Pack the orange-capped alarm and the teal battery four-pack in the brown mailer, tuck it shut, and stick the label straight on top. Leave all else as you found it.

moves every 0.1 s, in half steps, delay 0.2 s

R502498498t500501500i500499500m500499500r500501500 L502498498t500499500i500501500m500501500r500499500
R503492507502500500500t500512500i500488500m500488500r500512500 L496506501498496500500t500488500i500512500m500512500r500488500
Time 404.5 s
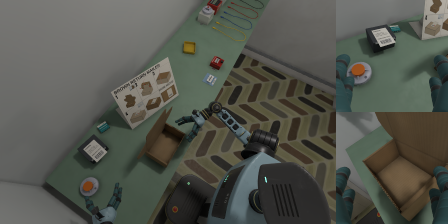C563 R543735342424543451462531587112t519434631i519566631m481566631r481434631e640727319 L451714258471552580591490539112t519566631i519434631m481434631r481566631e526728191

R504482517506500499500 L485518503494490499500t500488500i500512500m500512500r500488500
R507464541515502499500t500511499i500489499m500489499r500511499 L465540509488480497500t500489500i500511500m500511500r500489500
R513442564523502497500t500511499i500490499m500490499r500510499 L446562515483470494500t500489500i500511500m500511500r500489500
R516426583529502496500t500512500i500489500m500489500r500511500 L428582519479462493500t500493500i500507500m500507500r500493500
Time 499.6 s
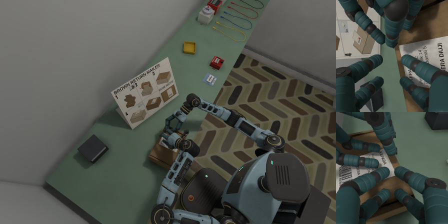C563 R523745348441554440428499570005t518489631i519511631m481511631r481489631e625744368 L515741335448570549551572452025t519520631i519480631m481480631r481520631e514711238

R502516500 L489530506
L500522500
Rm500499501 L509516496
L520514492r500503501
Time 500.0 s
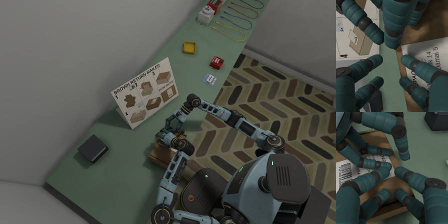C563 R523745348441554440428498569005t518489631i519511631m481512631r481489631e625745368 L512745336448570550550572452023t519519631i519480631m481480631r481518631e514713238

Rm500498501 L532512486t500505501r500505501
L546510479t500507502r500508502
L550508476t500508502r500510502
L555508475t500509503r500511503
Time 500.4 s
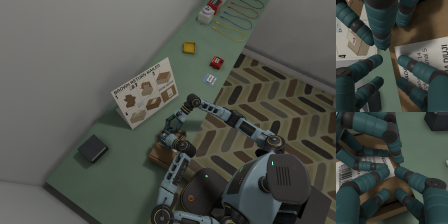C563 R523745348441554440428498569005t518489631i519511631m481511631r481489631e625745368 L515746335448569550550572452019t519515629i519480631m481480631r481514629e514714238

L555510475t500510503r500512503
Rm500498500 L555510475t500510503r500512503
L555512475498500500500t500511503r500512503e500496508
L555512475r500513503e504496511
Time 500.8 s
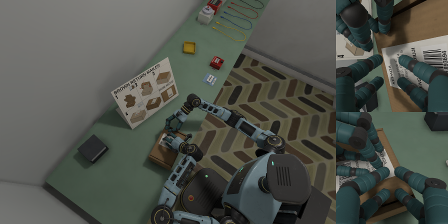C563 R524745348441554440428498569005t518489631i519511631m481511631r481489631e625745368 L523746331448569550550573453021t519517630i519480631m481480631r481516630e514714238

L550512476t500512502r500514502
L541510482
L530510486t500513502r500515503
Lr500515503
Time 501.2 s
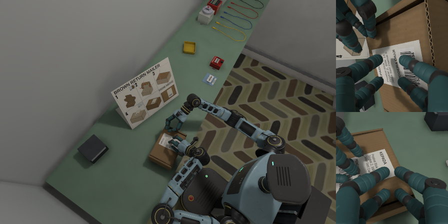C563 R524745348441554440428498569005t518489631i519511631m481511631r481489631e625745368 L531746327447569550550573453022t519517631i519480631m481480631r481517630e514714239

L511512496t500513502r500515503
hold
Rm500498500 Lr500515503
L504512499t500513502r500516503
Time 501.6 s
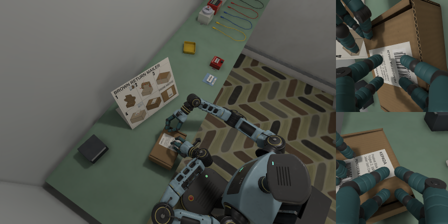C563 R523745348441554440428498569005t518489631i519511631m481511631r481489631e625745368 L534746326447569550550573453023t518519631i519480631m481480631r481518630e514714240

hold
R500514498 L502508500t500514503r500517503
R500510498 L502504500
R500500498 L500490500t500514503r500517503
R500488498 L498474500t501515502i500499500m500499500r500518503
R502470498 L490452490500500500500t501527499i500487500m500487500r500530499
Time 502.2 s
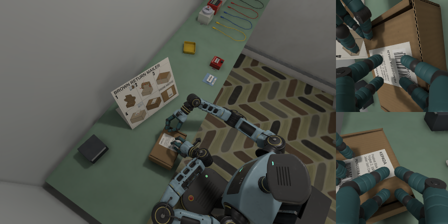C563 R523745348441554440428498569005t518489631i519511631m481511631r481489631e625745368 L534746326448569550550572452024t518520631i519480631m481480631r481519631e514713240

R508450500t500499500i500501500r500499500 L479432473502500502500t500529497i500484500m500483501r500532497
R527436506500504498500t500487500i500513500m500513500r500487500 L461420446505500505500t500515497i500486500m500486500r500520496
R551432517503508497500t500475500i500524500m500526500r500475500 L441418422507500508500t500495499r500497499e492474388
R577438533506514493500t500477500i500523500m500525500r500476500 L425424404508500508500t500488501r500487501e502478359
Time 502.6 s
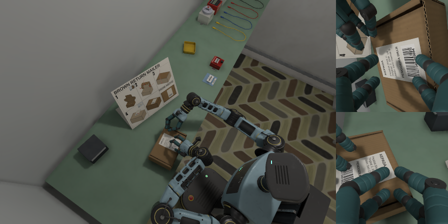C563 R523741348442555440428500570006t518489631i519511631m481510631r481489631e624743369 L532740325448569550550572452059t519545632i519471631m481471631r481545632e514711238

R600444547508520492500 L419428394508498510500t500489501r500486501
R613452554508522490500 L427438404508498510500
R617458554508522490500e583490535 L443450424
R600464549506518489500 L464468451503500505500
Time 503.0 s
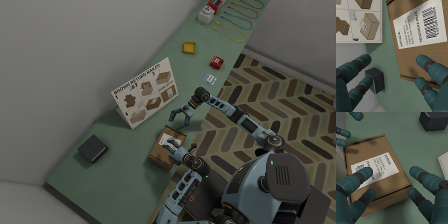C563 R534731353439558446433500574053t518465631i519534632m481534632r481466631e632740374 L521727311446565553547576455060t519540631i519463631m481463631r481541631e513707218

R578474538506514491500 L481484475
R548484525
R526492512
hold
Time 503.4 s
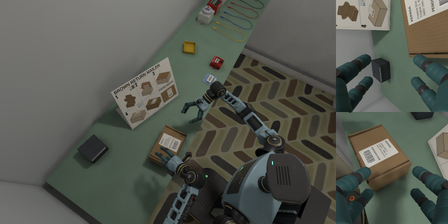C563 R550725361436563455442500582057t518463631i519536631m481536631r481463631e644738379 L513720301444562555544579457058t519537631i519463631m481463631r481538631e517707203

hold
hold
hold
hold
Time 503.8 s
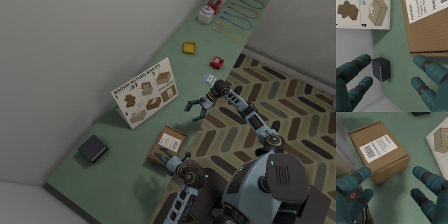C563 R553724363437564457444500583057t518463631i519536631m481536631r481463631e647737379 L513720301443562555544579457058t519537631i519463631m481463631r481537631e517707203

L502498498
L505498497
L507498495
hold
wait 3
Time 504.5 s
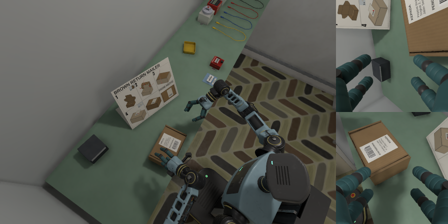C563 R553724363437564457443500582057t518463631i519536631m481536631r481463631e646737379 L513720301443562555544579457058t519537631i519463631m481463631r481537631e517707203

hold
hold
hold
hold
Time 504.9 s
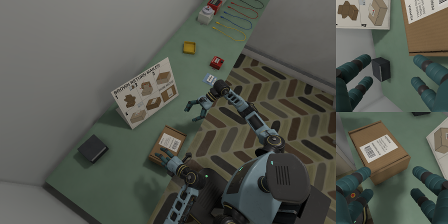C563 R553724363437564457443500582057t518463631i519536631m481536631r481463631e646737379 L513720301443562555544579457058t519537631i519463631m481463631r481537631e517707203

hold
hold
hold
